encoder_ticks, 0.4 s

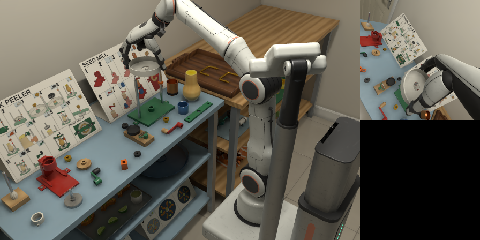R joints 7 1 71 -12 86 -59, 607 -9 333, 6 -13 -99, 91 42 0, 124, tips 21 -9 177, 34 136 178, 9 137 178, -14 61 79, -32 60 72. Torso joints 334. Base. Camera -325 853 985, 53 -60 -59, -77 -64 -4
2127,2058,2853,1912,3032,1374,124,21,-9,177,34,136,178,9,137,178,-14,61,79,-32,60,72,334,0,0,2048

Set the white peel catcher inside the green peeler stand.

2256,2007,2961,1977,2992,1292,110,21,9,180,33,126,179,9,126,178,-15,61,79,-31,60,72,334,0,0,2048
